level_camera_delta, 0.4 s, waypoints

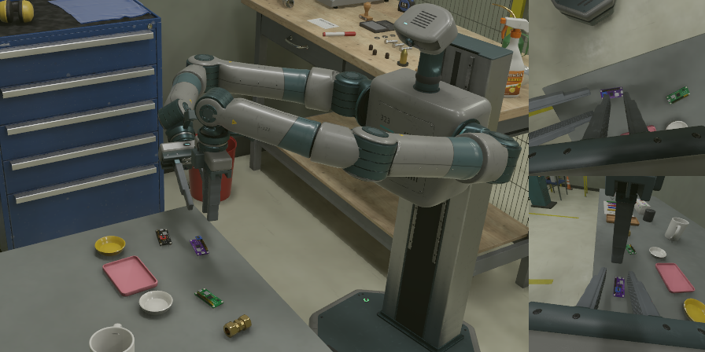R -104 931 1545, 31 47 -83, -94 0 -35, 42. L -79 920 1487, -2 100 -1, 36 0 -93, 26. Camera 1029, 2 48 88, 100 -5 0

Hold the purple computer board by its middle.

R500497503500500500500 L502497498500500500500
